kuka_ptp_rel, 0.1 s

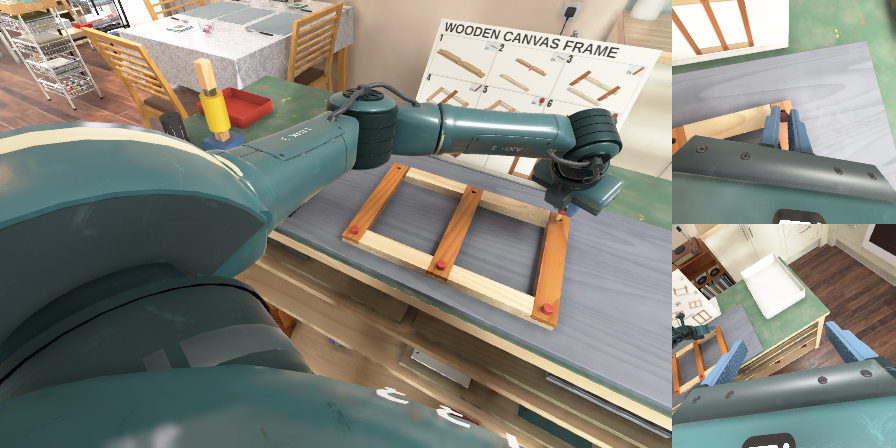R joints 23 103 27 125 -80 82 43, 376 -346 1287, 76 3 -65, -1 -100 -6, 110. L joints 79 22 -84 64 -121 62 42, 686 134 929, 53 -6 -85, -10 -100 0, 13. Torso joints 405. Base. Head 51 46. Camera 81 62 1335, 44 54 -72, 77 -64 0

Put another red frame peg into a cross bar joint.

L: PTP_REL {A1 -0.03, A2 -0.51, A3 0.04, A4 -0.99, A5 0.15, A6 -0.25, A7 -0.48}
L: GRIP(0.0)
